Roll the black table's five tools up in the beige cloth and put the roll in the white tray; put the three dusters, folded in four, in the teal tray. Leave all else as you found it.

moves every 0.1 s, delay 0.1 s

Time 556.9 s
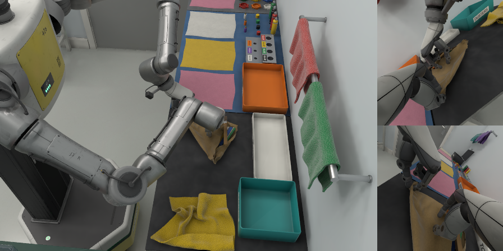C550 R524758455501600503528497596009t516532633i517567634m507547576r489544568e459708365 L499756472502600499402502518000t518456633i518441634m507451568r489454560e478661551

R499500499501500500500t500502501i499499501 Lt501489496
R499501499502500500500t500503499i500497499 Lt501489496
Rt500501500i500499500 Lt501489496
Rt500504500i500497500 Lt501489496
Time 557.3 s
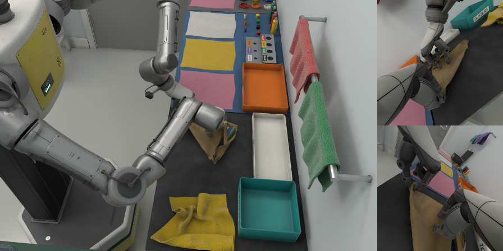C550 R524758455501600504528496596008t516533634i517567635m507547580r489544571e459709365 L499756472502600499402502518000t518456633i518441634m507451568r489454560e478661551

Lt501489496
R499501500501500500500t501505500i501496500 Lt501489496
Rt501505499i501497499 Lt501489496
Rt500502499i500500501 Lt501489496
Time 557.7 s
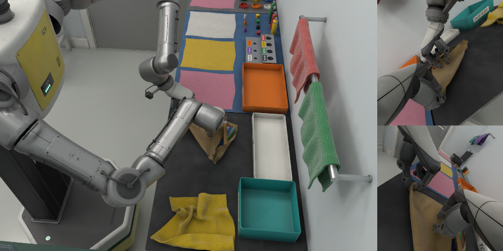C550 R524758455501600505528495596005t516534635i517565635m507547580r489544571e459709365 L499756472502600499402502518000t518456633i518441634m507451568r489454560e478661551

Rt500503499i499499500 Lt501489496
Rt500506499i500496499m500500498r500500498 Lt501489496
Rt500500501i500499500m500500501r500500501 Lt501489496
Rt500499500i500499500m500500501r500500501 Lt501489496
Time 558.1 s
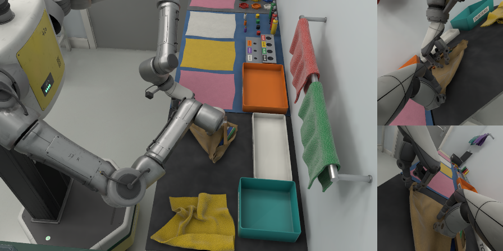C550 R524758455501600505528495596000t516538634i517562635m507547580r489544571e458709365 L499756472502600499402502518000t518456633i518441634m507451568r489454560e478661551

Rt500503499i501496499m500500499r500500499 Lt501489496
Rt500504499r500500497 Lt501489496
Rt500503499i500497499 Lt501489496
Rt499498500i499504501r500499500 Lt501489496
R499498500t499494501i499509502m500500502r500500502 Lt501489496
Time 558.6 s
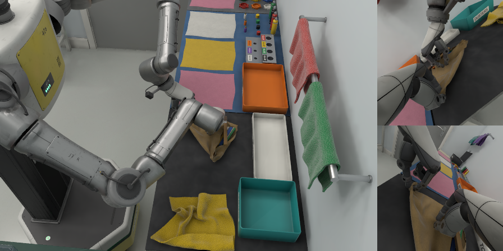C550 R524758455501600505528495596000t517540633i518558634m507547578r489544569e458709365 L499756472502600499402502518000t518456633i518441634m507451568r489454560e478661551

R499495501499500500500t499493501i499509501r500500503 Lt501489496
R500493501t499494501 Lt501489496
R500493502499500500500t500499500i500501500r500500501 Lt501489496
R501494504499500500500t499498500i499503500 Lt501489496
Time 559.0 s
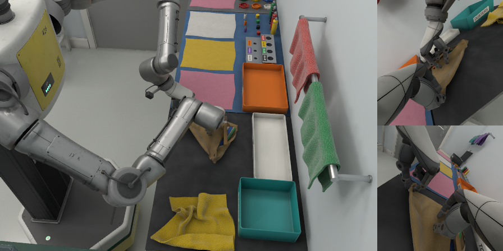C550 R524757456501600504528496596007t516533634i517567635m507547580r489543571e459708365 L499756472502600499402502518000t518456633i518441634m507451568r489454560e478661551

R502495506499500500500t499495500i499506500 Lt501489496
R503496508t499494500i499507500 Lt501489496
R504496508t499495500 Lt501489496
R504497507 Lt501489496
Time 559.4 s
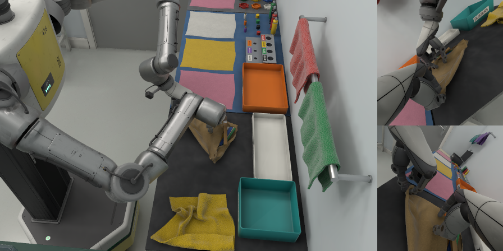C550 R526755459501600503528497596015t515529634i516572635m507547580r489543571e461706368 L499756472502600499402502518000t518456633i518441634m507451568r489454560e478661551

R503498507 Lt501489496
R502500506 Lt501489496
R502501503 Lt501489496
R501503501 Lt501489496
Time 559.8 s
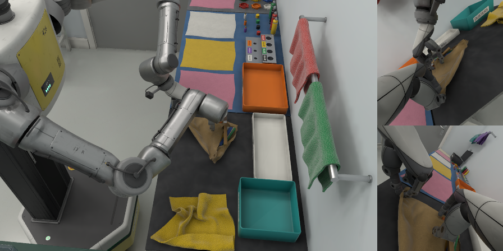C550 R527755461501600503528497596017t515527634i516574635m507547580r489543571e462706371 L499756472502600499402502518000t518456633i518441634m507451568r489454560e478661551

R500504501 Lt501489496
R499504500 Lt501489496
R499504500 Lt501489496
R499503500 Lt501489496
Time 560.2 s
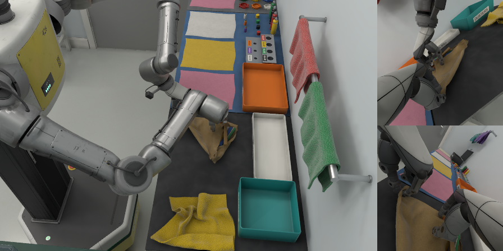C550 R528757462501600503528497596017t515527634i516574635m507547580r489543571e462706372 L499756472502600499402502518000t518456633i518441634m507451568r489454560e478661551

R499503500 Lt501489496
R499502499 Lt501489496
Lt501489496
R499501499 Lt501489496
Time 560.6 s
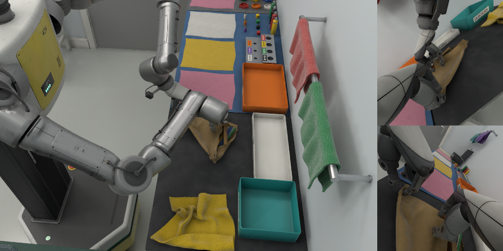C550 R528758462501600503528497596017t515527634i516574635m507547580r489543571e462707373 L499756472502600499402502518000t518456633i518441634m507451568r489454560e478661551

Lt501489496
Lt501489496
Lt501489496
Rt500501500i500499500 Lt501489496
Rt500503500i500497500 Lt501489496
R499501500t500501500i500499500 Lt501489496
R499501501t501503500i500498500 Lt501489496
Rt500505499i500496499m500500499r500500499 Lt501489496
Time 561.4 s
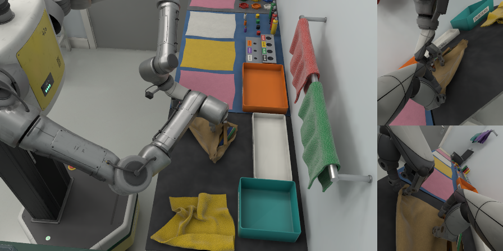C550 R528758462501600503528497596016t515527634i516572636m507547580r489543571e462707373 L499756472502600499402502518000t518456633i518441634m507451568r489454560e478661551

R499501501501500500500t501509498i501492498m500500496r500500497 Lt501489496
R500501501t501508498 Lt501489496
R500501502t500506499m500500496r500500497 Lt501489496
R499500502501500499500t500503500m500500497r500500497 Lt501489496
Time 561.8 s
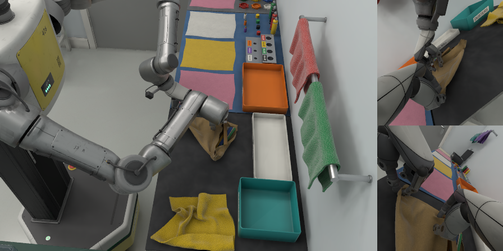C550 R528759463501600503528497596006t516534633i517565634m507547576r489543568e462707374 L499756472502600499402502518000t518456633i518441634m507451568r489454560e478661551

Rt500503500m500500497r500500497 Lt501489496
R499500501501500500500t500503500i500499500m500500497r500500497 Lt501489496
R499500501502500500500t500503499i500499500m500500497r500501497 Lt501489496
R499500502t500503499i500498500m500500497r500501497 Lt501489496
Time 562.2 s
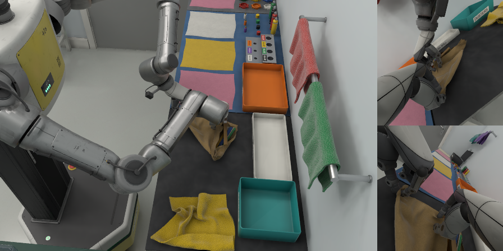C550 R528758464501600505528495596003t516535633i517563634m507547572r489544565e462707374 L499756472502600499402502518000t518456633i518441634m507451568r489454560e478661551

Rt500503499m500501498 Lt501489496
Rt500502500m500501498r500501498 Lt501489496
R499500500t500502500i500499500 Lt501489496
Rt500502500r500501499 Lt501489496
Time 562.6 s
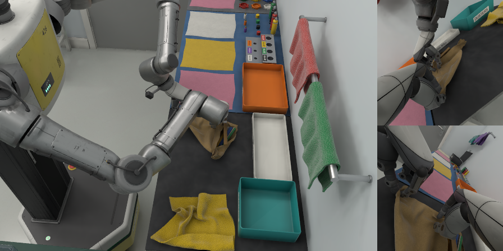C550 R528759464502600505528495596001t516537633i518562634m507548570r489545562e462707374 L499756472502600499402502518000t518456633i518441634m507451568r489454560e478661551

Rt500502500i500499500 Lt501489496
Rt500502500i500499500 Lt501489496
Rt500503500i500498500 Lt501489496
Rt500509498i501493498m500500501r500500501 Lt501489496
Rt501515495i502486495m499500500r500501500 Lt501489496
Rt501514495i502487495m500500499 Lt501489496
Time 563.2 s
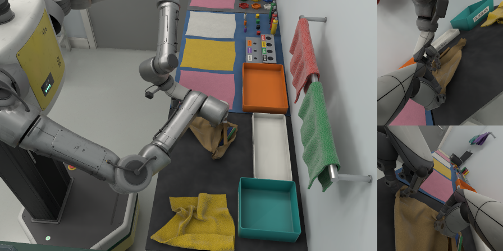C550 R529759464501600505528495596000t517542632i518557633m507548570r489546562e462707374 L499756472502600499402502518000t518456633i518441634m507451568r489454560e478661551

Rt501513495r500501499 Lt501489496
Rt501513495i502488495r500500499 Lt501489496
Rt501514495 Lt501489496
Rt501514495m500501499 Lt501489496
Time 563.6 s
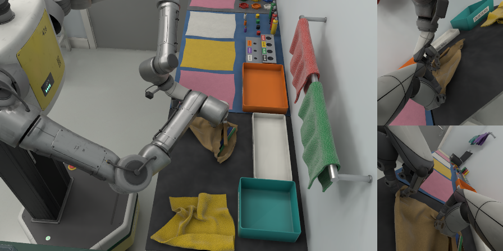C550 R529759464502600505528495596000t517542632i518557633m507548569r489547561e462707374 L499756472502600499402502518000t518456633i518441634m507451568r489454560e478661551

Rt501514495 Lt501489496
Rt501514495i502487495r500500499 Lt501489496
Rt501514495 Lt501489496
R499499499t501514495 Lt501489496
Rt501515495 Lt501489496
R498498499t501515495 Lt501489496
R498496499t501515494i502486494 Lt501489496
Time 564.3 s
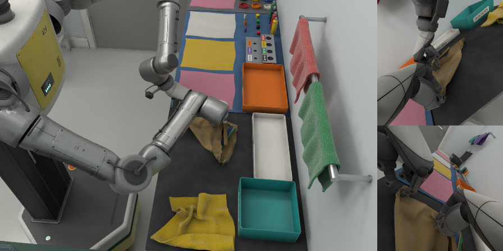C550 R529759464501600505528495596000t517542633i518557633m507549568r489546560e462707374 L499756472502600499402502518000t518456633i518441634m507451568r489454560e478661551

R498494499t501515494 Lt501489496
R497493498t501516494 Lt501489496
R497492498t501516494 Lt501489496
R496492498t501516494 Lt501489496
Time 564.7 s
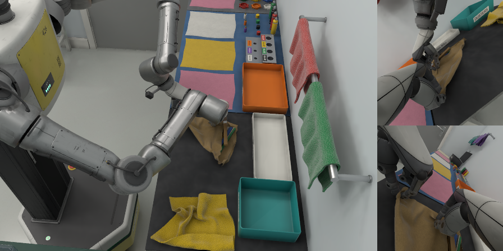C550 R528757464502600505528494596000t517542633i518557633m507549568r489546560e462707372 L499756472502600499402502518000t518456633i518441634m507451568r489454560e478661551

R496491498t501516494 Lt501489496
R496491498t501516494 Lt501489496
R496491499t501516494 Lt501489496
R497492499t501516494 Lt501489496
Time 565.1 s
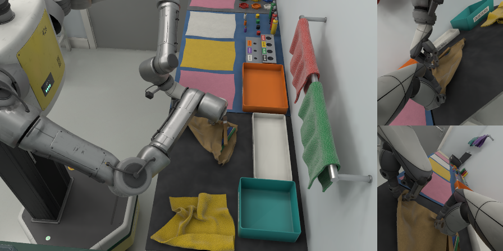C550 R527753463502600505528494596000t517542633i518557634m507549568r489546560e462706371 L499756472502600499402502518000t518456633i518441634m507451568r489454560e478661551

R497494499t501516494 Lt501489496
R498496499t501516494 Lt501489496
Rt501516494 Lt501489496
Rt501516494 Lt501489496
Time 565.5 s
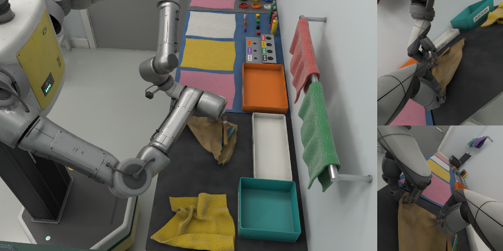C550 R526751463502600505528494596000t517542633i518557634m507549568r489546560e462706370 L499756472502600499402502518000t518456633i518441634m507451568r489454560e478661551

R499499499t501516494 Lt501489496
Rt501516494 Lt501489496
Rt501516494 Lt501489496
R498498499t501516494 Lt501489496
R497497499500501500500t501516494 Lt501489496
R495496497499502500500t501516494 Lt501489496
R492494496499504500500t501516494 Lt501489496
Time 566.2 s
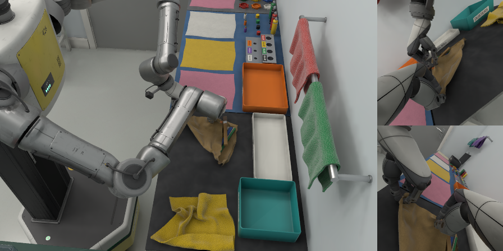C550 R526751463502600505528494596000t517542633i518557634m507549568r489546560e462706370 L499756472502600499402502518000t518456633i518441634m507451568r489454560e478661551

R490492495499505500500t501516494 Lt501489496
R489491495499505501500t501516494 Lt501489496
R489490495498505501500t501516494 Lt501489496
R488491495498505500500t501516494 Lt501489496
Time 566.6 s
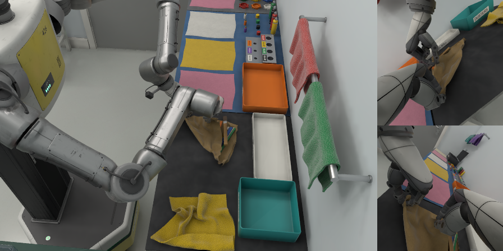C550 R522748461501600504534496594000t517542633i518557634m507549568r489546560e460707367 L499756472502600499402502518000t518456633i518441634m507451568r489454560e478661551

R488492494499505500500t501516494 Lt501489496
R487494494500505501500t501516494 Lt501489496
R487495493500505501500t501516494e495502491 Lt501489496
R487496493500505500500t501516494 Lt501489496
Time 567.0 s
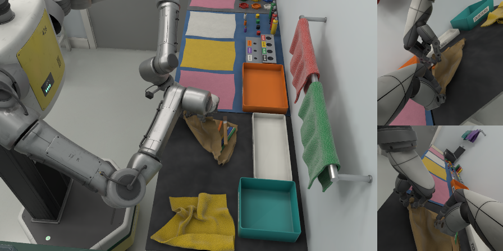C550 R517745458501600502542498591000t517542633i518557634m507549568r489546560e458709362 L499756472502600499402502518000t518456633i518441634m507451568r489454560e478661551

R487497493500504500500t501516494 Lt501489496
R486497494500504500500t501516494 Lt501489496
R487496494500504500500t501516494 Lt501489496
R487497493500505500500t501516494 Lt501489496
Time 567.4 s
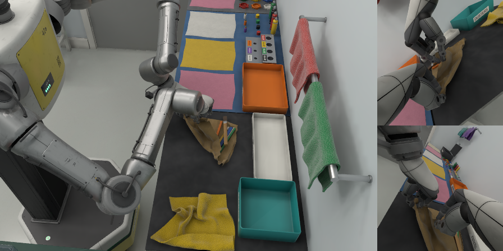C550 R511743456501600502548498588000t517542633i518557634m507549568r489546560e454711359 L499756472502600499402502518000t518456633i518441634m507451568r489454560e478661551

R487499493499505500500t501516494 Lt501489496
R486501493499505500500t501516494 Lt501489496
R486502494500504500500t501516494 Lt501489496
R487503493500504500500t501516494 Lt501489496
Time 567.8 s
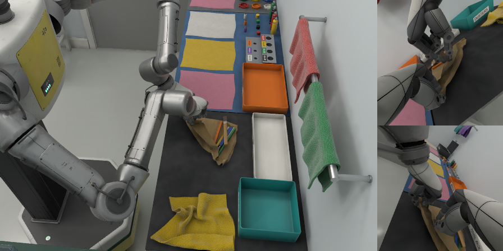C550 R506743453502600502555498584000t517542633i518557634m507549568r489546560e450715356 L499756472502600499402502518000t518456633i518441634m507451568r489454560e478661551

R487504493500505500500t501516494 Lt501489496
R487503493500505501500t501516494 Lt501489496
R487503493500504501500t501516494 Lt501489496
R488504494500504500500t501516494 Lt501489496
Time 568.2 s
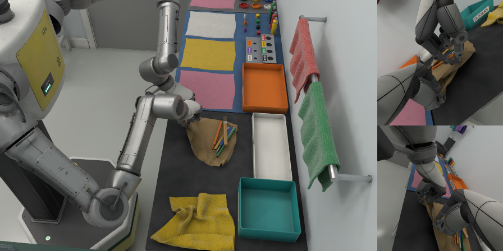C550 R502745450501600502560498580000t517542633i518557634m507549568r489546560e446718354 L499756472502600499402502518000t518456633i518441634m507451568r489454560e478661551

R488505495500504500500t501516494 Lt501489496
R489506495499504500500t501516494 Lt501489496
R490507495499504500500t501516494 Lt501489496
R491507495500504500500t501516494 Lt501489496
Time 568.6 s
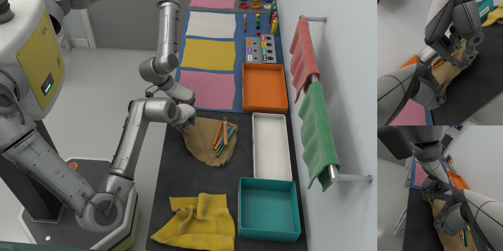C550 R497748448501600501565498576000t517542633i518557634m507549568r489546560e440722352 L499756472502600499402502518000t518456633i518441634m507451568r489454560e478661551

R491508495500503500500t501516494 Lt501489496
R492508496500503500500t501516494 Lt501489496
R492507496500503500500t501516494 Lt501489496
R492506496500503500500t501516494 Lt501489496
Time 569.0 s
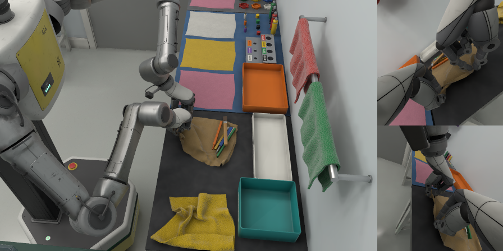C550 R493751446501600501569498573000t517542633i518557634m507549568r489546560e436725351 L499756472502600499402502518000t518456633i518441634m507451568r489454560e478661551

R494504497t501516494 Lt501489496
R496503498500501500500t501516494 Lt501489496
Rt501516494 Lt501489496
Rt501516494 Lt501489496
